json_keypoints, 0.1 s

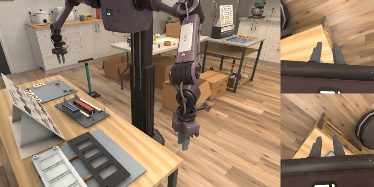R 148 -691 118, 0 0 -100, -59 81 0, 26. L 400 623 116, 0 0 -100, 54 84 0, 26. Base. Camera 927 862 618, -68 -58 -46, -64 77 -1
{"right": {"points": [148.5, -691.5, 238.0, 161.8, -709.7, 118.0, 134.8, -672.6, 118.1]}, "left": {"points": [400.1, 623.1, 236.1, 412.5, 642.3, 116.0, 387.5, 603.8, 116.1]}, "base": [0.0, 0.0, 0.000]}

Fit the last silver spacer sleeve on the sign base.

{"right": {"points": [148.4, -692.0, 237.7, 161.8, -710.1, 117.6, 134.8, -673.0, 117.8]}, "left": {"points": [399.3, 623.3, 236.4, 411.8, 642.5, 116.4, 386.8, 604.0, 116.4]}, "base": [-5.9, -11.4, 0.052]}
